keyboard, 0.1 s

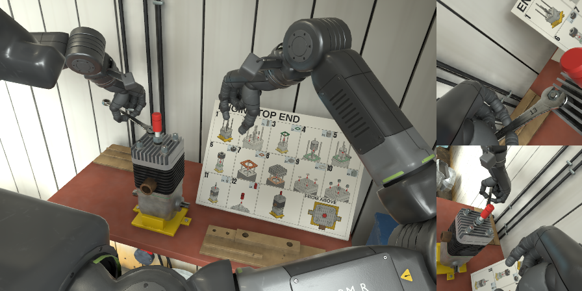R 46 280 555, -11 98 14, -61 -18 78, 20, tips 16 22 124, 15 71 125, 6 43 74, -10 40 66, -22 39 59. L -207 383 736, -14 99 8, -56 -1 -83, 2, tips 18 -33 107, 18 -56 108, 6 -45 63, -10 -43 56, -22 -42 51. Base. Camera 633, 3 52 85, 100 -5 0

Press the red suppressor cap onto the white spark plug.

L> d1 w1 e1 x2
